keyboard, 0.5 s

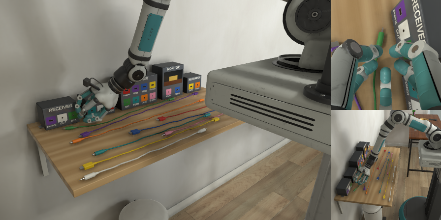R -291 362 837, -75 66 -5, 14 23 96, 26, tips 0 -21 146, 20 -6 146, 13 17 146, -13 17 146, -20 -6 147. Base. Camera 1336, 0 38 93, 100 -1 0

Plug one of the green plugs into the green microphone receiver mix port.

> a32 f16 s10 q1
